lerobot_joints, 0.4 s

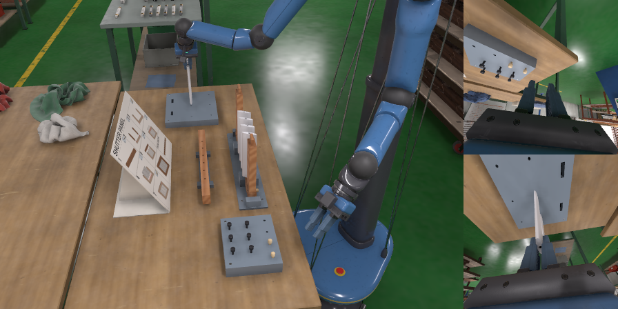R joints 41 27 72 -23 -89 66, 443 -644 234, -14 -40 -91, 95 -33 0, 11. L joints 32 -13 99 23 -50 -36, 454 374 142, 66 7 -75, -10 99 0, 24. Torso joints 845. Base. Camera 986 1000 982, -34 -74 -59, -90 43 -2
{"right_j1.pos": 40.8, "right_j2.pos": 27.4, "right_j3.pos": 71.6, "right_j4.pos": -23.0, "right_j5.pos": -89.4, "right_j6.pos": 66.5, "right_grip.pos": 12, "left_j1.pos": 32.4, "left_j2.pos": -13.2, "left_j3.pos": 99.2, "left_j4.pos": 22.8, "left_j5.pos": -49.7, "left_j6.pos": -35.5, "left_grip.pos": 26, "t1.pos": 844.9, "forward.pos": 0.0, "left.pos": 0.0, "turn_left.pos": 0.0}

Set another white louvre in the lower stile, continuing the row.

{"right_j1.pos": 36.1, "right_j2.pos": 18.1, "right_j3.pos": 90.1, "right_j4.pos": -22.1, "right_j5.pos": -96.1, "right_j6.pos": 58.9, "right_grip.pos": 0, "left_j1.pos": 32.4, "left_j2.pos": -13.2, "left_j3.pos": 99.2, "left_j4.pos": 22.7, "left_j5.pos": -49.7, "left_j6.pos": -35.5, "left_grip.pos": 26, "t1.pos": 845.0, "forward.pos": -0.1, "left.pos": -0.1, "turn_left.pos": 0.0}
